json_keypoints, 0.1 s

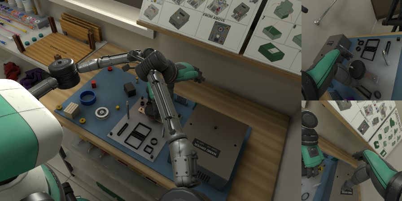R 594 -29 294, 22 -10 -97, 97 14 21, 96, tips 15 -12 123, 21 106 124, 4 106 125, -13 107 122, -28 104 102. L 588 94 85, 0 -5 -100, 33 94 -5, 83, tips 15 2 124, 24 -96 125, 6 -96 125, -10 -40 66, -22 -39 60. Base. Camera 179 -357 811, 44 50 -75, 78 -62 4
{"right": {"points": [567.6, -16.7, 410.4, 538.1, -36.8, 282.1, 650.5, -21.1, 306.1], "thumb": [15.0, -12.1, 123.1], "index": [21.1, 105.7, 124.2], "middle": [4.0, 106.4, 125.3], "ring": [-12.5, 106.7, 121.6], "little": [-28.2, 104.4, 102.2]}, "left": {"points": [588.3, 100.9, 205.0, 605.2, 142.8, 82.6, 571.5, 45.9, 87.8], "thumb": [15.3, 1.8, 124.3], "index": [24.0, -95.9, 125.1], "middle": [5.9, -95.9, 125.3], "ring": [-10.2, -39.9, 66.0], "little": [-21.6, -38.9, 59.5]}, "base": [0.0, 0.0, 0.000]}

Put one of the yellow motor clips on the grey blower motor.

{"right": {"points": [567.3, -16.8, 410.7, 537.8, -36.9, 282.3, 650.2, -21.2, 306.4], "thumb": [14.9, -12.0, 123.1], "index": [21.1, 105.6, 124.3], "ring": [-12.6, 106.7, 121.6]}, "left": {"points": [582.5, 107.9, 240.1, 592.8, 142.9, 118.2, 572.0, 61.0, 122.3], "thumb": [15.4, -9.0, 124.3], "index": [24.0, -84.2, 125.1], "middle": [5.9, -85.2, 125.3], "ring": [-10.2, -39.9, 65.8], "little": [-21.4, -38.7, 59.6]}}
